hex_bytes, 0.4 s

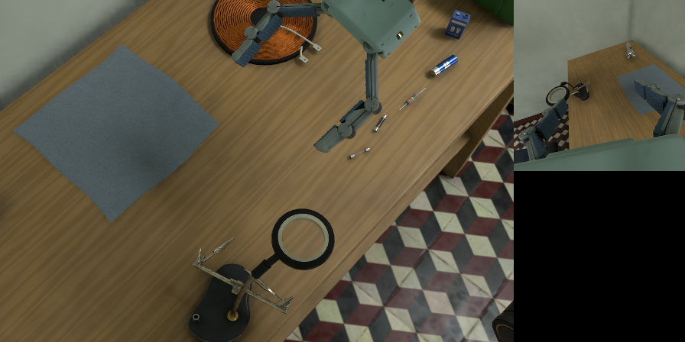R 35 634 392, -67 51 -53, -63 -3 77, 138. Camera 829, 2 90 43, 100 -2 0

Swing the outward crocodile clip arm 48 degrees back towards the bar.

5B19BAB87756814892000
